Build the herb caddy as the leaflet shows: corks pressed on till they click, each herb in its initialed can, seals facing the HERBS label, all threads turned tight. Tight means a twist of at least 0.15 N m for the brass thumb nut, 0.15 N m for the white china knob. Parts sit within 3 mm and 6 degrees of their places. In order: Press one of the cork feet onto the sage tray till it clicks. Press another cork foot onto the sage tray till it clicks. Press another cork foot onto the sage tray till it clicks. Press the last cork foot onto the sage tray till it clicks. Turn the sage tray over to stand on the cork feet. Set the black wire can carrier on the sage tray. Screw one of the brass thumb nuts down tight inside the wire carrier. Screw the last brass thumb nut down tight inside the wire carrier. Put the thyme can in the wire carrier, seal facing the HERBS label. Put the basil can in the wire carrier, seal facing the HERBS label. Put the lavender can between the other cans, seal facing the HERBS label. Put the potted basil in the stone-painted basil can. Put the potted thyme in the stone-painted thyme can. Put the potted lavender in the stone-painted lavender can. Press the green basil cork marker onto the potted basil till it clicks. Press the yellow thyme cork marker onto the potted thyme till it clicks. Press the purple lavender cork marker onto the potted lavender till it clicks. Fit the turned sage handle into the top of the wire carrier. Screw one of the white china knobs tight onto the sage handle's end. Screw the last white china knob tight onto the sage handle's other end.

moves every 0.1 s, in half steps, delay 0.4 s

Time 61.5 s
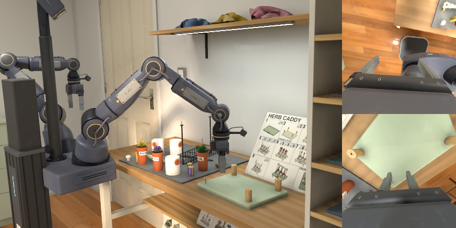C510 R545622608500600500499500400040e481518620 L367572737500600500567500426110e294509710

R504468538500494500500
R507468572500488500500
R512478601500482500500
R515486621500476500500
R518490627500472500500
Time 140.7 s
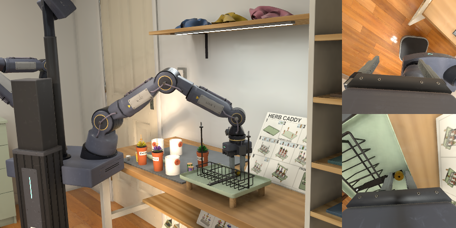C510 R561627613500600500590500543033e493530626 L331572733500600500592500461110e276509678

hold
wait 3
R498498500500500500492
hold
hold
hold
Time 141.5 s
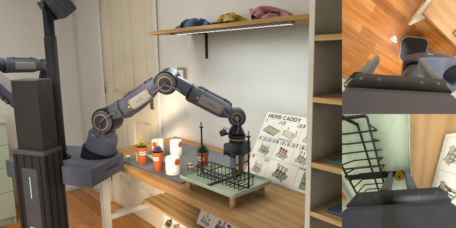C510 R560627613499600500579501562033e493531625 L331572733500600500592500461110e276510678

R498498500500500500492
hold
R498498500500500500492
hold
R498498500500522500500
R498498500500560500500
R498498500500592500500
R498500500500606500500
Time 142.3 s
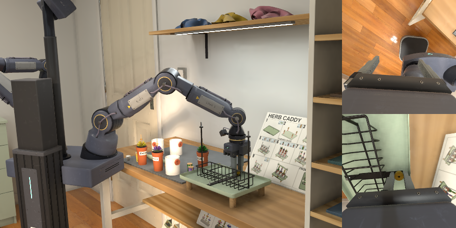C510 R561627613499600500579501562025e493531625 L331572733500600500592500461110e276510678

R498500500500614500500
R498500500500616500500
R498500500498620500500
R498500500498616500500
R498500500500618500500
